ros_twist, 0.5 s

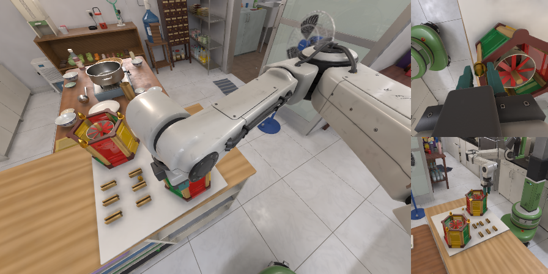R 669 147 1033, 0 0 -100, 100 2 0, 30. Base. Camera 508 158 1403, 54 -31 -78, -49 -87 0

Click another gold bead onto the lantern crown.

twist: {linear: {x: 0.002, y: 0.000, z: 0.077}, angular: {x: 0.00, y: 0.00, z: 0.00}}
gripper: {position: 0.030}
cmd_vel: {linear: {x: 0.000, y: 0.000}, angular: {z: 0.000}}
